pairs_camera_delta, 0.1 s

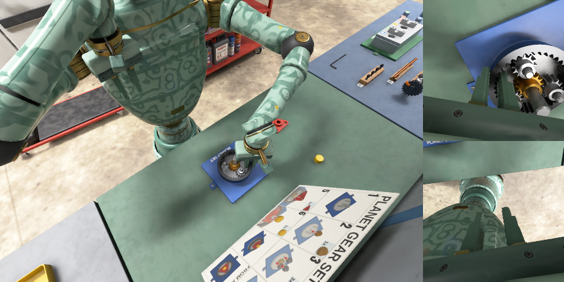R -211 -132 534, 4 55 84, -72 59 -35, 27. L 133 79 711, 4 54 84, -100 7 0, 13. Base. Camera 690, -4 -55 -84

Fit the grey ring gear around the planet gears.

R: position x=+0 y=+0 z=+0 | L: position x=+0 y=-1 z=-1 rotation rx=-0.3 ry=-0.3 rz=+0.2 grip=+10
